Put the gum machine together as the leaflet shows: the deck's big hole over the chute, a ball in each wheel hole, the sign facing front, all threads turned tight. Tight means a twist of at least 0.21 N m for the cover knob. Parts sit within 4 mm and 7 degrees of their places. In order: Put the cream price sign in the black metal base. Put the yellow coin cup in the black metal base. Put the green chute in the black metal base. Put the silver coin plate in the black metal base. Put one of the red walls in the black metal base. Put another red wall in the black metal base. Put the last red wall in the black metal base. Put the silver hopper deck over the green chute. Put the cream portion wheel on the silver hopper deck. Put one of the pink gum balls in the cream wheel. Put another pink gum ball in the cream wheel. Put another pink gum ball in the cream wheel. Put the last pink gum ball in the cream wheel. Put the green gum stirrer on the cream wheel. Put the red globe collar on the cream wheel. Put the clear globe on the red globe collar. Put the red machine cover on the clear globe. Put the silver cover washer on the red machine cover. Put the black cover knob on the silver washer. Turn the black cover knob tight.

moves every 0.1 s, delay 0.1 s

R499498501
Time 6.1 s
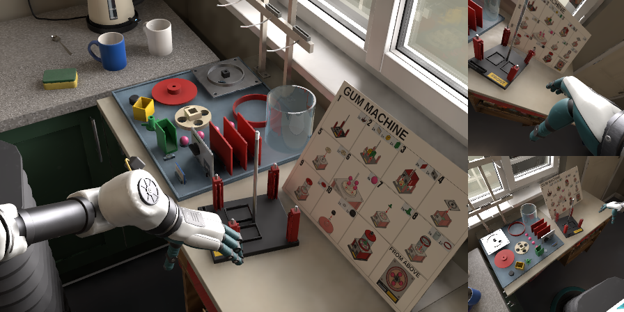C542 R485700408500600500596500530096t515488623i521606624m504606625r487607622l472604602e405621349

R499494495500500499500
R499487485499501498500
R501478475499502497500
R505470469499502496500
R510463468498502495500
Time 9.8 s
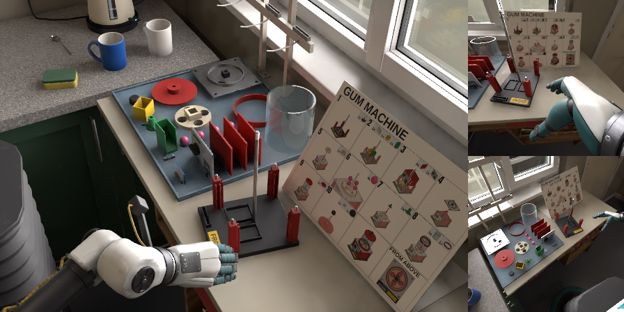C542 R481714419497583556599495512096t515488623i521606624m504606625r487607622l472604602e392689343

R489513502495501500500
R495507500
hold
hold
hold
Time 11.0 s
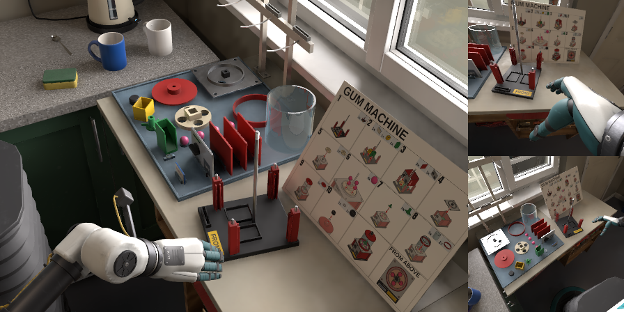C542 R476718420499587550599495511096t515488623i521606624m504606625r487607622l472604602e389695345

B492501524
B487501540
B484501552
R498498502 B481501562
B478501569
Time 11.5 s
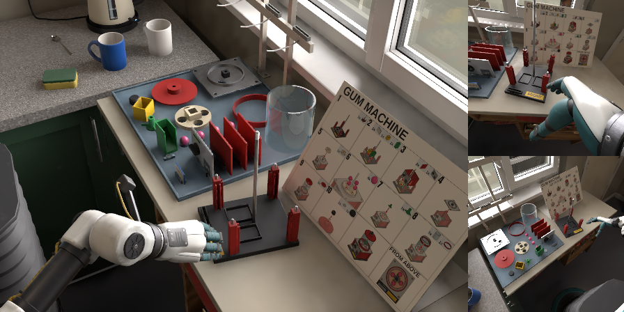C542 R475718433494587549598495521096t515488623i521606624m504606625r487607622l472604602e396695349

B477501572
B479501569
B480501564
B483501554
B487501542
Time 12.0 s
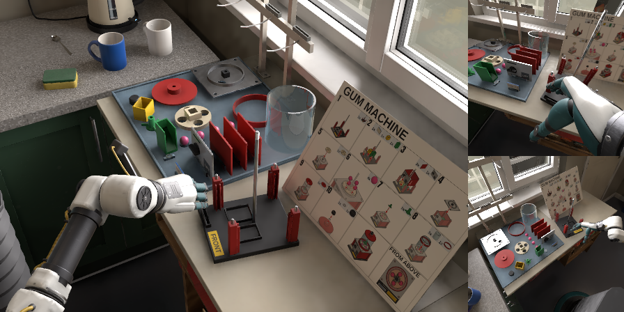C542 R465718462482587546589495545096t515488623i521606624m504606625r487607622l472604602e410696362

B492501526
hold
hold
B500500500
hold
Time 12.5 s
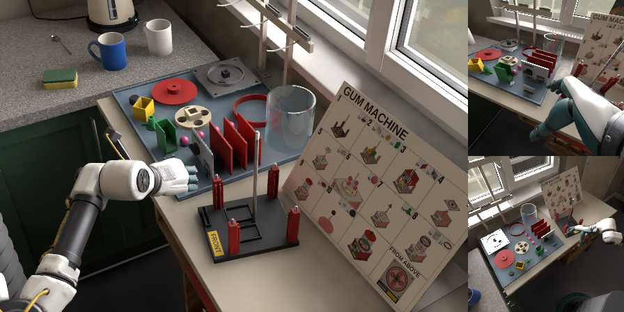C542 R460718471478587545585495552096t515488623i521606624m504606625r487607622l472604602e414696367

Ri501500500r500489501l500498501
Ri502500500m501500500r500458494l502476507
Rm502500500r502436467l506446496
Ri502500500m502500500r503448447l507438468
Rr502476453l504461454
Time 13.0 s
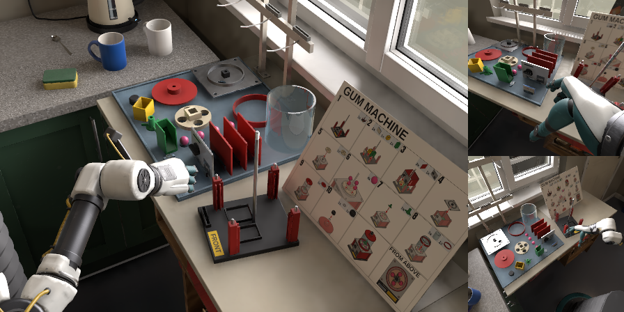C542 R460718472478587544585495552096t515488623i523605624m505606625r488564614l474578609e414696367

Rl502488462
hold
Rt500501500i500499500m500499500r500500497
R501496507499500499500t500512501i500485501m500488500l500500498
R504492515499501497500i500485501
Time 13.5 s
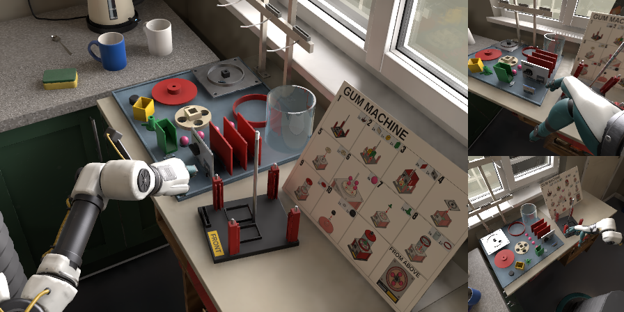C542 R460718472478587544585495552096t515488623i524605624m506606625r490540567l479539561e414696367

R506488523498501496500t500515501i500487500m500488500
R506488528497501495500t500513500i500489500m500488500
R504489531496501495500t500514500i500488500m500488500
R502491532495501496500t500513500i500488500m500488500
R503498532494502497500t500512500i500488500m500488500
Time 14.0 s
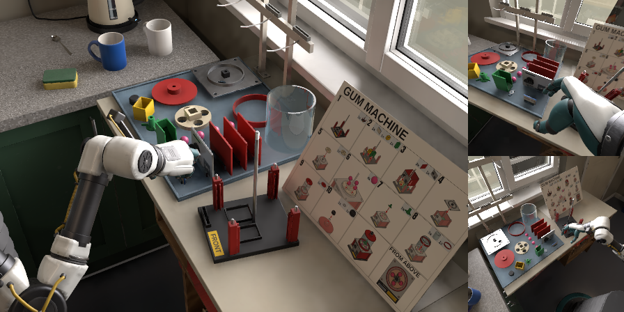C542 R464714482484589542585491551061t515509624i524583625m506587625r490540566l478539560e410720398

R506509533493502498500t500510500i500488500m500488500
R506518526493501499500t500509500i500488500m500488500
R504521514495501499500t500509500i500494500m500489500
R502517503t500504500i500496500m500495500
R500509499t500503500m500496500
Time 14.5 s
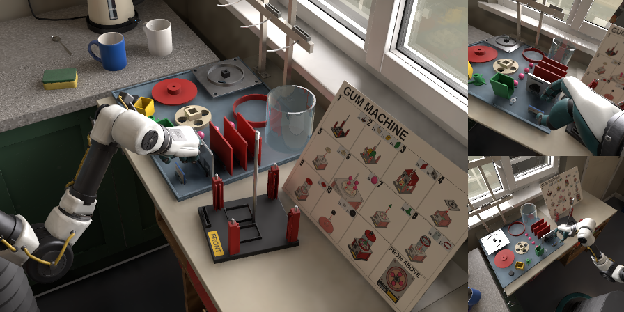C542 R466719496487594533586494551028t515524624i524566626m506568626r490540566l478539560e402726431

R500502500
R499499501t500506499i499496499m500496499r500500499l501500499
Rt500501500i500499500m500499500r500501500l501500500
R498498500499500500500t500501500i500501500
R499498500r500500501
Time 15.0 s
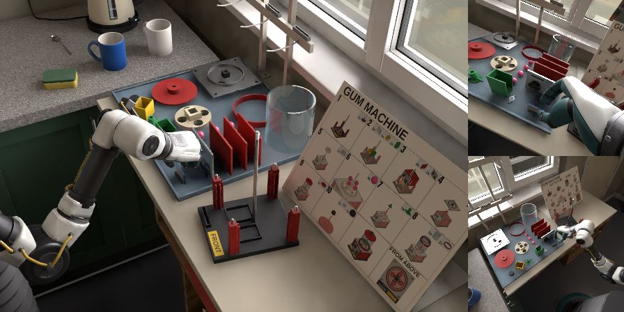C542 R467722495488594532586494550018t515530624i523562625m506563625r490540565l479539559e400727431

Ri500501500
hold
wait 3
R498498499
R497498499
hold
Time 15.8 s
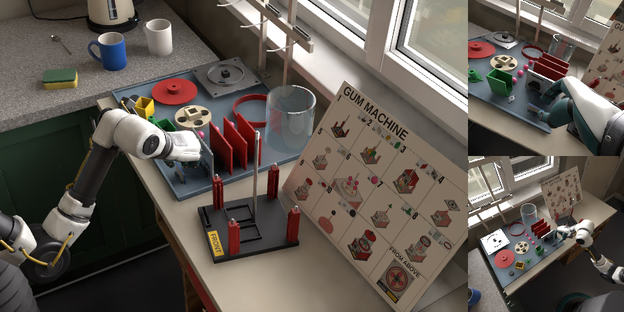C542 R467722495487594532586495550020t515529624i524564625m506564625r490540566l479539560e401727431

hold
hold
R499505502501499500500
R499512503
R499518502
R499519501
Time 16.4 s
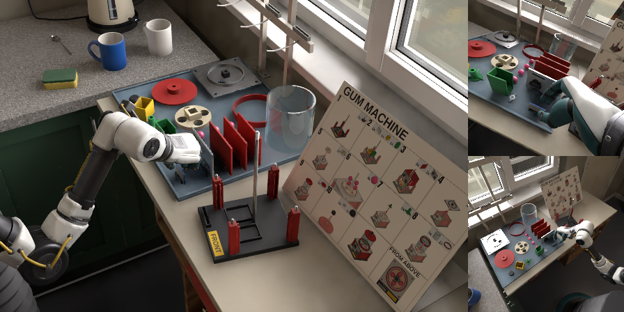C542 R467724496487594532586494551020t515529624i524564625m506564625r490540566l479539560e399728430

R498516500
R498512500
R499506500
R499502500
hold
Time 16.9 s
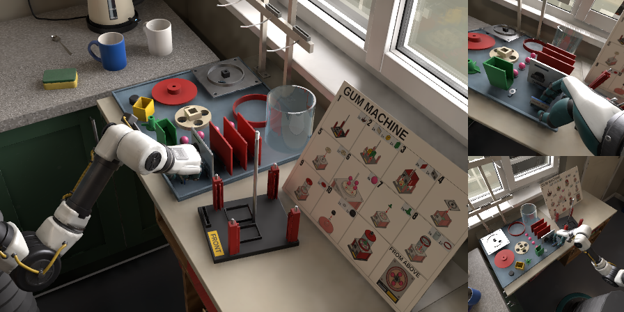C542 R467732496487594532586495551020t515529624i524564625m506564625r490540566l479539560e396730428

hold
hold
Rt500508500i498497500m498494499
hold
Rt501508500i498496500m499494499
Rt502509499i499496500m500494499
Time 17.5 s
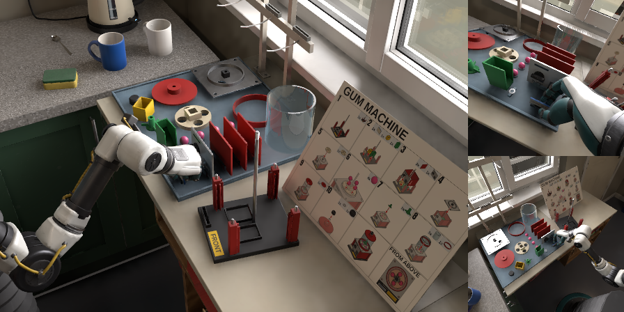C542 R467732496487594532586494551010t515535624i522562625m504559625r490540566l479539560e396730428

Rt501507499i500495500m500494498
Ri500494499m500494498
Rt500503499i500493498
R498498500t500505498i499492497
Rt500507497
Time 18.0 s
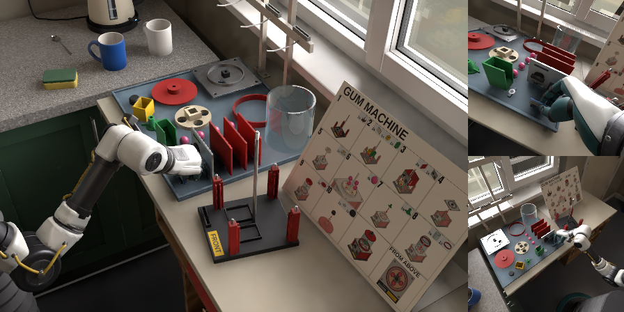C542 R467732496487594532586494551001t516541624i522556625m504556625r490540566l479539560e396730428

Rt500509497m500496498
Rt500511496
Rt500512496
hold
R498494498
R497487496
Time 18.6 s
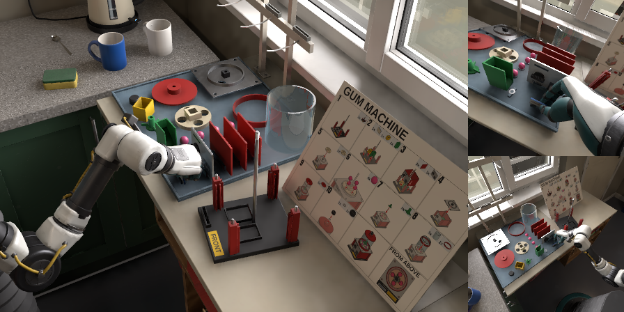C542 R467732496487594532586494551000t516542624i521557625m504557625r490540566l479539560e396730428

R497480487501501499500
R496478473501503499500
R500477461500504499500
R507476456500505499500
R513477457500505500500
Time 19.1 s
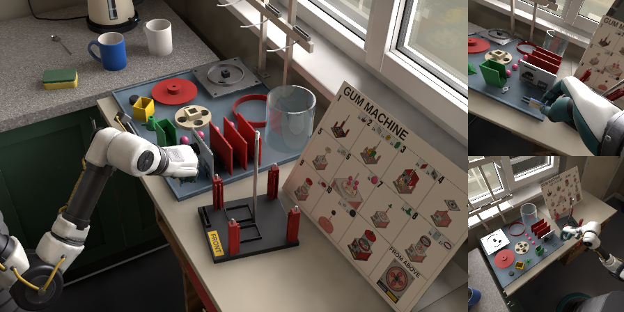C542 R467723484490594533588493547000t515542624i521557625m504557625r490540566l479539560e401728415

R517480461500505500500
R520484465500505500500
R522489467500505500500
R524500468500505501500
R523511471500504501500
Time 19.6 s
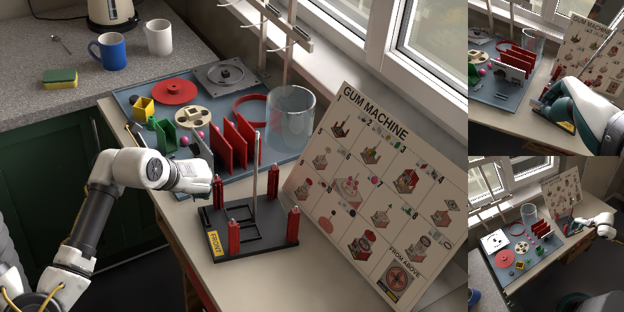C542 R477716464493594534592493539000t515542624i521557625m504557625r490540566l479539560e415706379

R516519481500503501500
R508521491500503500500
R502515499500502500500
R501506501
R500500501
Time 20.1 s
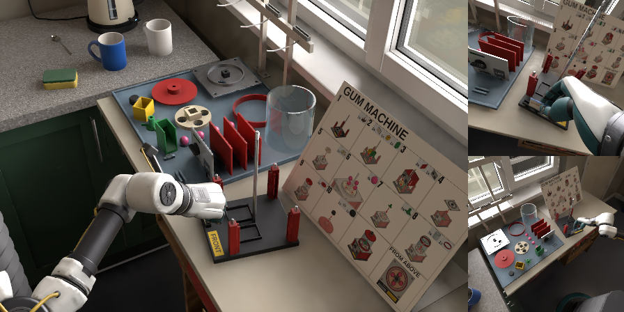C542 R483724457493594535594494535000t515542624i521557625m504557625r490540566l479539560e415696368

hold
hold
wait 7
R500499502
hold
hold
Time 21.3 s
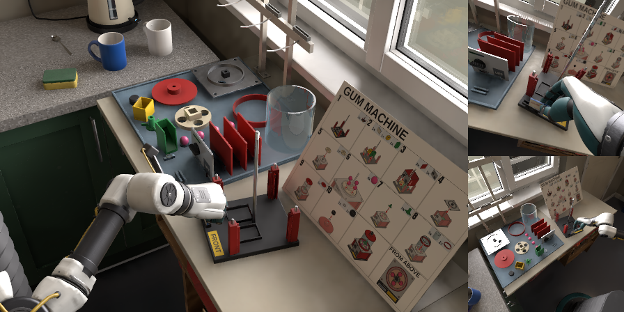C542 R483724457494594534594494535000t515542624i521557625m504557625r490540566l479539560e415697369

hold
R500501506497502497500
R500504512494503495500
R500505516493503494500
R500505515494503494500
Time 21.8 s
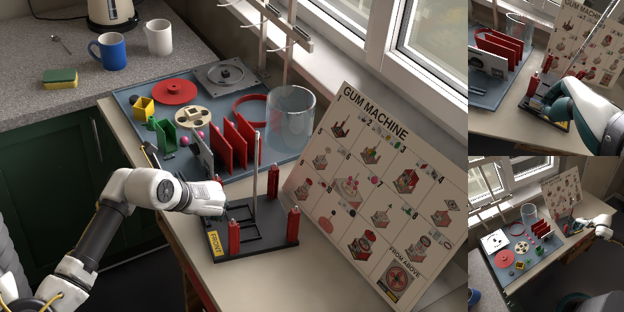C542 R484726461499596529594491532000t515542624i521557625m504557625r490540566l479539560e411712382

R499504510496502496500
R499504504
R499503500
R499504500
hold
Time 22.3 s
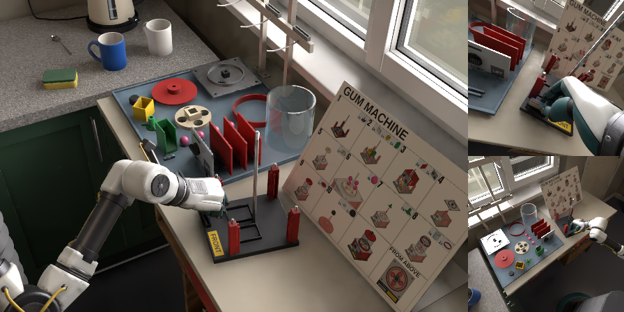C542 R484728463503597526594489531000t515542624i521557625m504557625r490540566l479539560e408718390

R498502503
R498502504
R498502504
R499502503502500501500t500502499
R499503501505500502500
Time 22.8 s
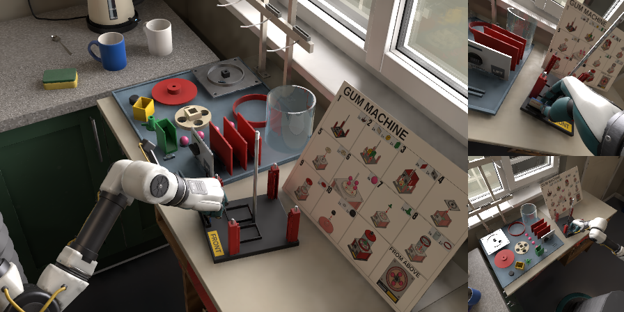C542 R484729463504597526594488531000t514543623i521557625m504557625r490540566l479539560e408719391

R499504500507500502500t501504498
R499505499507500502500t502508497
R499505498506500502500t503512495
R500506498505500502500t503515494
R500506498503500502500
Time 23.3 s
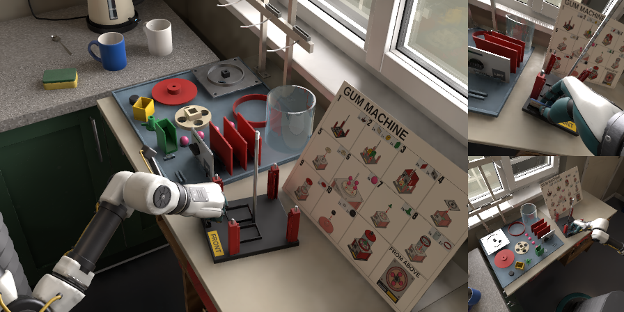C542 R484730463501593536595488530000t515541623i521555624m504555624r490540566l479539560e408715383

R500506499
hold
hold
R499504500500500501500
hold
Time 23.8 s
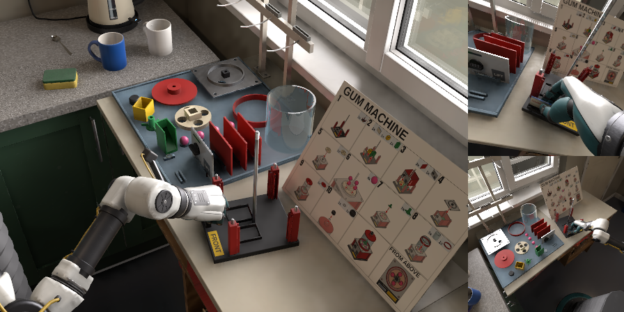C542 R484731463500593538595488530000t517544622i521557625m504557624r490540566l479539560e408713380

Rt500510496
hold
hold
R499499500
R499495500
R499492500
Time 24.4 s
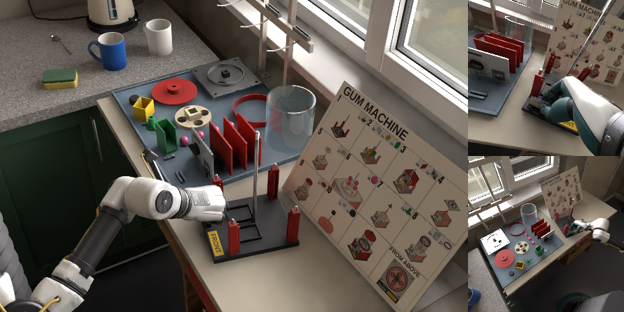C542 R484730462500593538595488530000t517543622i521558625m504557625r490540566l479539560e408712380

R499490501
R499492501
R499495501
R499497501
hold
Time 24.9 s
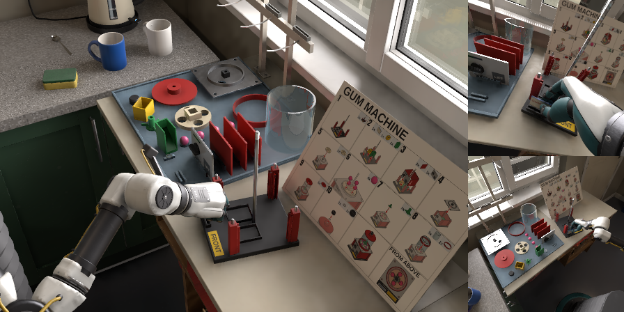C542 R484728462499593538595488530000t517543622i521558625m504557625r490540566l479539560e410711379

hold
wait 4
R498499500504500497500
R497500498508500495500
R495501497510500493500
R495501497511500492500
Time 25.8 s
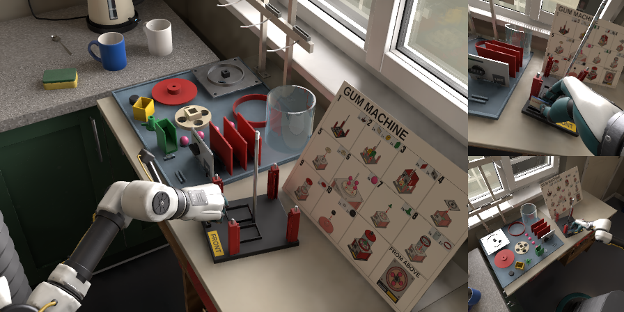C542 R484728462503590544594482528000t517543622i521558625m504557625r490540566l479539560e409708374

R495501499511500493500
R496501499509500494500
R497502500
R499503501
R500504502
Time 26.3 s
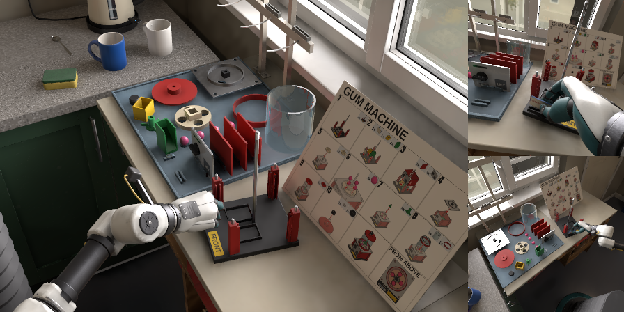C542 R483729461512582556592470525000t517543622i521558625m504557625r490540566l479539560e404705366

R500504501
hold
R500500499
R500499498
R500499498
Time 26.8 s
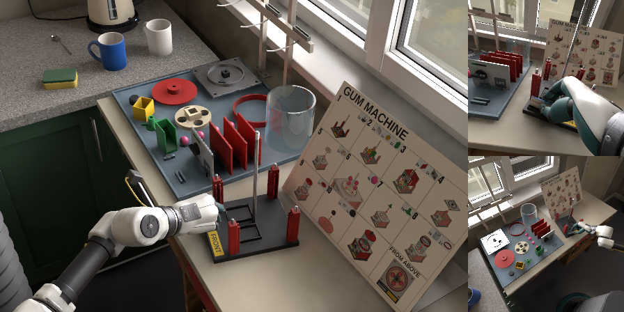C542 R483730461512582556592470525000t517543622i521558625m504557625r490540566l479539560e403706367

R500499500498500499500
R499499502495500498500
R499500503493500498500
R499500504493500498500
R499501504494500499500
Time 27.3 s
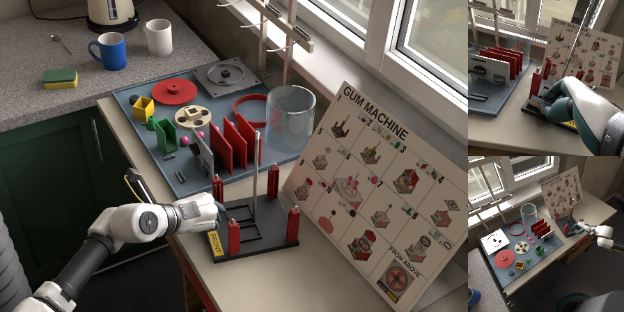C542 R483731461514585550591470527000t517543622i521558625m504557625r490540566l479539560e403708368

R498502504495500499500
R498502503497500499500
R498501502498500499500
hold
hold
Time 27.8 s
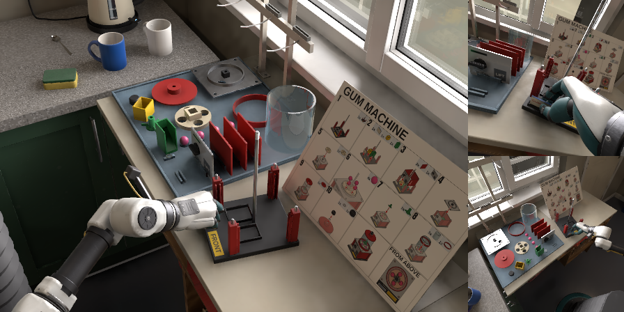C542 R483732462515588545591470529000t517543622i521558625m504557625r490540566l479539560e401713373

hold
R500494501
R500490501
R499488501
R499490501
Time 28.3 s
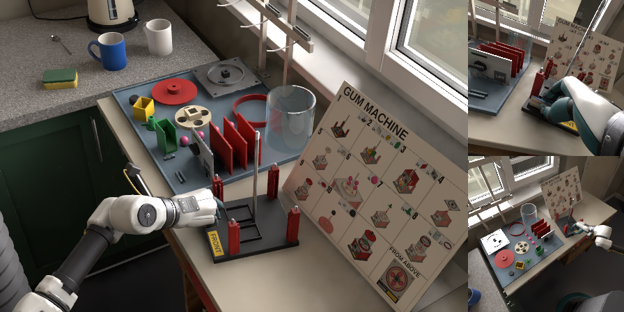C542 R483730462515588545591470529000t517543622i521558625m504557625r490540566l479539560e402712373

R499493501
R499495501
hold
hold
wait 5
R500499500504500501500
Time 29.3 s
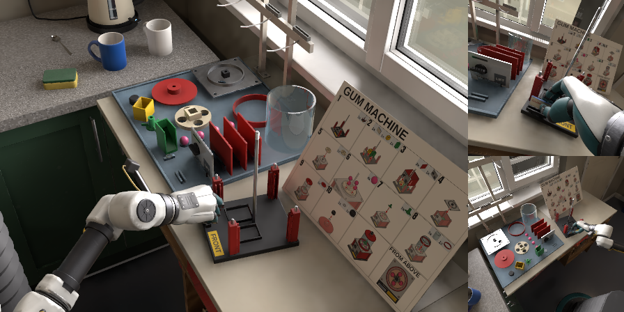C542 R483728462515588545591470529000t517543622i521558625m504557625r490540566l479539560e403710371

R500500500508499502500
R500502499509499502500
R500501499508500502500
R500502500505500501500
R499503501
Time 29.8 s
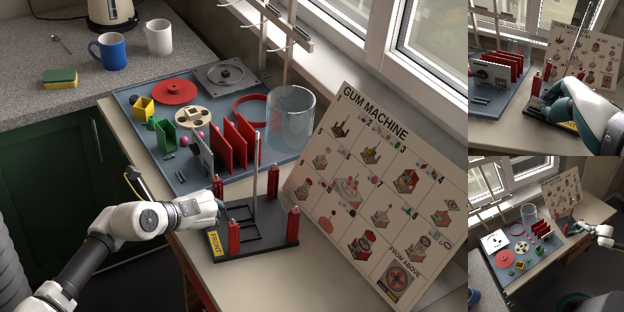C542 R483729461512583554591469526000t517543622i521558625m504557625r490540566l479539560e404705367

R499504501501500500500
R499503501
R500502500
R500500499
R500499498
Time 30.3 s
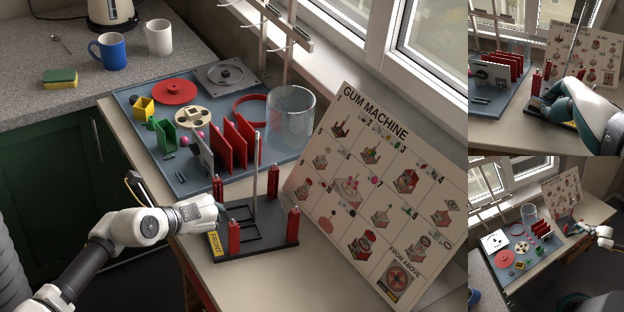C542 R483731461512582556592469526000t517543622i521558625m504557625r490540566l479539560e402707367

R500499498499500500500
R500499500497500499500
R499499502495500499500
R499499504493500498500
R499500504493500498500
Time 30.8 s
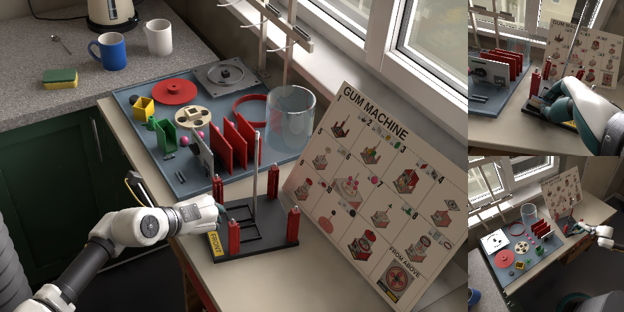C542 R483731461513584553591469527000t517543622i521558625m504557625r490540566l479539560e403706367

R499501504494500498500
R498502503495500499500
R499501503497500499500
R499501502498500499500
hold
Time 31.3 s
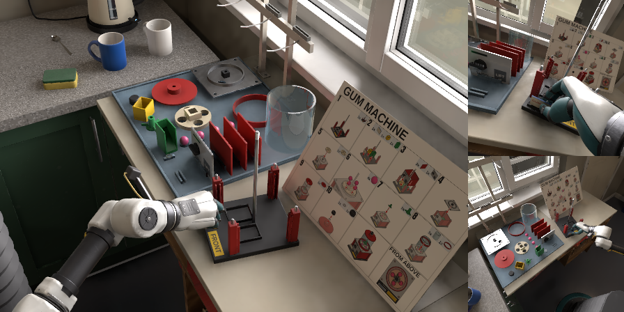C542 R483732462515588545591470530000t517543622i521558625m504557625r490540566l479539560e401712372

hold
hold
Rt500505498i500496499m500498499
Rt500501500i500499500m500499500
R499498501t500498500i500502500m500502500
Rt500496500i499504500m500504500
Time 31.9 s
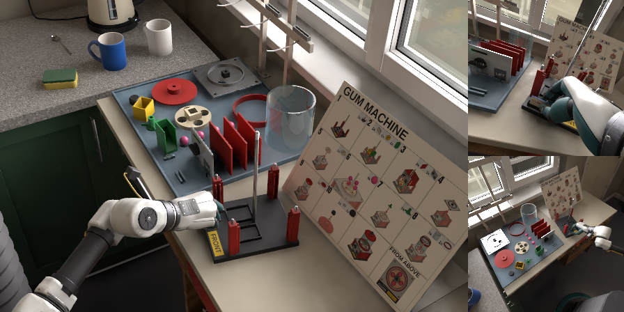C542 R483732462515588544590469530000t517543622i521559626m504557625r490540566l479539560e401713373

Rt499487501i500511500m500512500
Rt499472501i501520499m501521500
Rt499475501i502518499m502519500
Rt499483501
Ri502504500
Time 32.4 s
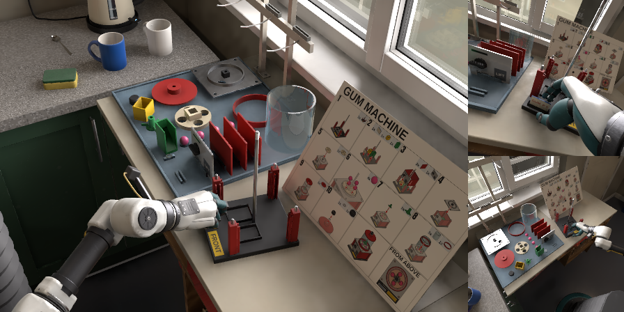C542 R483732462515588545590469530042t516519624i522577625m504576625r490540566l479539560e401713373

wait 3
Rm501500500
hold
R500493499
R500485496
R499475495499501500500
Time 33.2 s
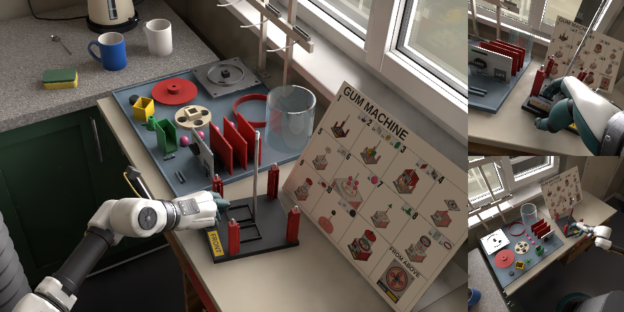C542 R483732461515588545590469530053t515513625i524581625m506580625r490540566l479539560e402712372

R499466494499504501500
R499463500499507501500
R499469510498509502500
R499475520497510503500
R498477525497510503500
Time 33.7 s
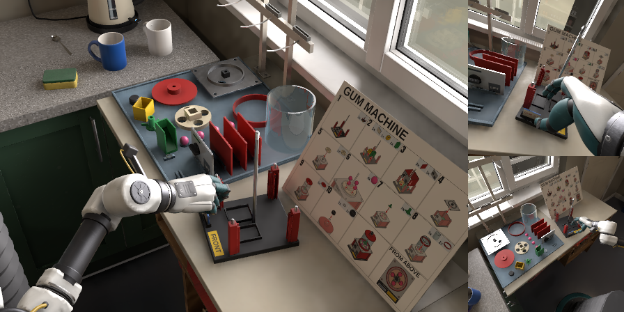C542 R483717460518589542593471522053t515513625i524581625m507580625r490540566l479539560e409703369

R498480527497510502500
R499484528497511503500
R500487530497511504500
R499488532497511504500
R500493536496512504500
